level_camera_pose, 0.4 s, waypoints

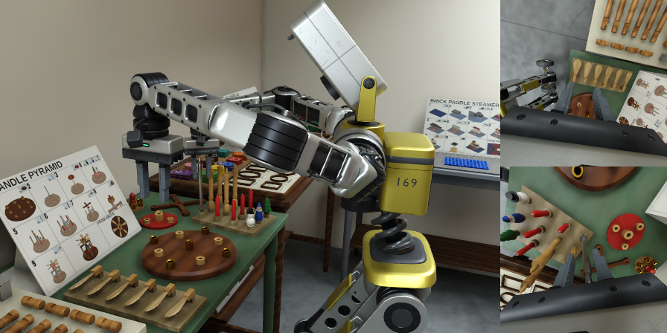R -150 478 1475, 0 100 0, -95 0 -31, 33. L -185 333 895, 0 100 0, -92 0 38, 36. Base. Camera 642, 1 29 96, 100 -2 0
R463619619500600500405500469033 L454583474500600500408500538036 B500500500

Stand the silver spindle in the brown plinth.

R463619619500600500405500469000
